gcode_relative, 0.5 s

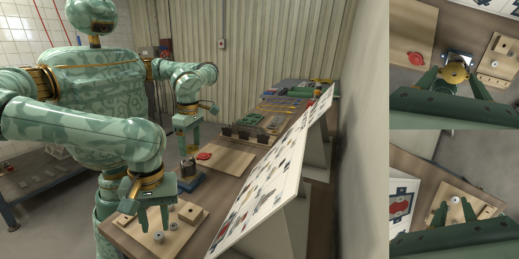R 543 -237 77, 0 0 -100, -77 -64 0, 34. L 464 18 135, 0 0 -100, 5 -100 0, 74. Base. Camera 811 -444 433, -53 76 -38, 83 56 -5

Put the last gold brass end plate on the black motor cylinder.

T2 G91 G1 X-3.0 Y-11.8 Z-9.0 A0.4 B0.2 C-2.4 S65.5
